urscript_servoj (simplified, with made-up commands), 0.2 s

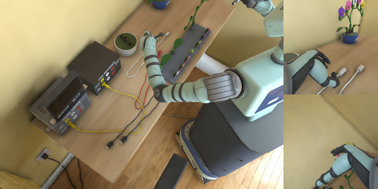R joints 23 40 -7 121 -102 27 -132, 490 -128 325, 7 99 12, 98 -9 19, 81, tips 13 -10 103, 18 89 104, 3 90 105. L joints 34 33 -12 80 66 -57 52, 626 219 46, 15 -63 -76, -98 -21 -1, 18, tips 14 -18 90, 14 -61 91, 6 -36 62. Torso joints 243. Base. Camera -211 701 1182, 41 -20 -89, -44 -90 0
right: servoj([0.3974, 0.6954, -0.1215, 2.1047, -1.7733, 0.4701, -2.2964])
right: rq_move(0)
right: set_thumb([0.013, -0.010, 0.103])
right: set_index([0.018, 0.089, 0.104])
right: set_middle([0.003, 0.090, 0.105])
left: servoj([0.5976, 0.5682, -0.2152, 1.3983, 1.1474, -0.9930, 0.9067])
left: rq_move(197)
left: set_thumb([0.014, -0.018, 0.090])
left: set_index([0.014, -0.061, 0.091])
left: set_middle([0.006, -0.036, 0.062])
set_torso([0.243])
set_base([0.000, 0.000, 0.0000])

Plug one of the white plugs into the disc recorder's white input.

right: servoj([0.3969, 0.6957, -0.1211, 2.1063, -1.7731, 0.4702, -2.2965])
left: servoj([0.6321, 0.5619, -0.2272, 1.3452, 1.1752, -0.9926, 0.8694])
left: set_index([0.013, -0.061, 0.091])
set_base([0.000, 0.000, -0.0002])
